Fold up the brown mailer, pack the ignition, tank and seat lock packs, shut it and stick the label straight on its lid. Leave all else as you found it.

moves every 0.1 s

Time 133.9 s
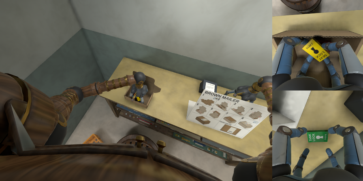C561 R710714348504600501554497584103t500438679i562500679m500561679r438500679e656619259 L507718359501600503406502467047t500533677i555500679m501467678r454499678e408645321

Lt501493497m504516493
R498498499 Lt501493497
Lt501493497
Lt501493497m503516493
Lt501493497
R499504500500499500500t500506500i495500500m500494500r505500500 Lt501497499i485498497m502508497r512499497
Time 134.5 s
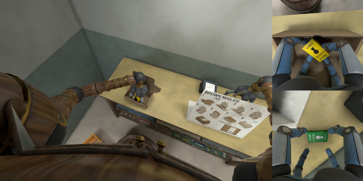C561 R710714348504600501554497584103t500438679i562500679m500561679r438500679e656619259 L507718359501600503406502467047t500533677i555500679m501467678r454499678e408645321

R499514501500497500500t500511500i489500500m500489500r511500500 Lt500499500i499500500m500501500r501500500
R498521502500497500500t500512500i488500500m500488500r512500500 Lt500501500i501500500m500499500r499500500
R498522501500498500500t500512500i488500500m500488500r512500500 Lt500502500i501500500m500499500r499500500
R498516499t500512500i488500500m500488500r512500500 Lt500502500i502500500m500498500r498500500
R499506498t500502499i497500499m500497499r503500499 Lt500503500i502500500m500498500
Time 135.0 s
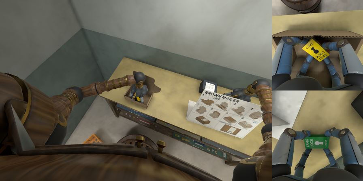C561 R710724349503600501551498586074t500454680i547500679m499548680r452501680e653621265 L507718359501600503406502467053t500536677i558499679m501464679r452499679e408645321

Rt500506497i491500496m501489496r510499496 Lt500513501i509500500m500487500r491500500
Rt500512495i483501493m501481492r518498493 Lt500519501i516501499m499480500r483500499
Rt500514495i481501493m501479492r520498493 Lt500521501i522501499m499478500r477501499
Ri482503494m503482493 L499499500i520501498m499483500
Ri485506495m505485495r518494494 Lt500507500i516502498m498487500r495500500
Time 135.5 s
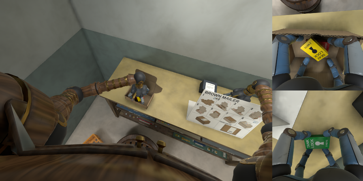C561 R710724349503600500551498586067t500456678i543496677m496543677r454504678e652621265 L507718359501600503406502467099t500560679i576498678m502441679r431501678e408645321

Rm506486495 L499497499i512503498m498490500
L499492498i509503499m497492500
Ri485507495r518492494 L499483497i507504499m496493500r501500500
R499493500e503496499 L497472495500501500500i505505500m495494500r503500500
R499483500i485508495m507486495r518491493e506494494 L495462490i504505500r504500500
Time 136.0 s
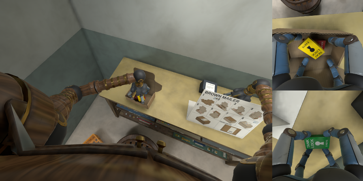C561 R710722349503600500551498586067t500456678i543496677m496543677r454503678e653621264 L507709357501600504405502468105t500561679i580498678m502438679r433500679e407644322

R499470499e508492490 L487460491i503505500m494495500r505500500
R499460498e509489489 L476466496i502505500r505500500
R496454499i485509495m508486495r518490493e511487490 L466477505i501504500m495496500
R492450502e510486491 L458490515i500504500
R480459507500501500500i485510495r518489493e506491496 L454498521i499502500m497498500
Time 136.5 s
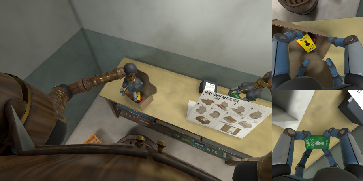C561 R708702349504600501551497586067t500456678i544497677m496543677r455503677e659616256 L493696359501600504405503468108t500561679i580503678m497434679r438500679e395638321

R463476515500503501500e499500502 L454500522i496499500m501501500
R452491519500503501500m509486495r518488493e495507507 L454500521i494497500m503504500
R449497520499503501500e492509511 L454500521i493497500
R449498520499503501500i485511494m510486495r518487493e490510513 L454499521i493498500m502503500
R449498520500503500500e490510514 L455499521i494499500
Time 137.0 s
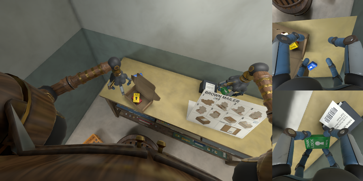C561 R682696360504600501557497582067t500456678i544497677m496543677r455503677e657619257 L466697372501600503405502468105t500561679i571500678m500437679r438500679e379631313

R449498520500503500500e490508516 L459495524499503500500i495500500
R448498520500504501500i485512495m511486495r518486493e490507518 L465489530498510499500i495500500
R449498521500504501500 L479484534496517498500i495500500
R450498520500503500500 L497479533494522498500i495500500
R450499520500503500500 L509475532494525498500i495500500
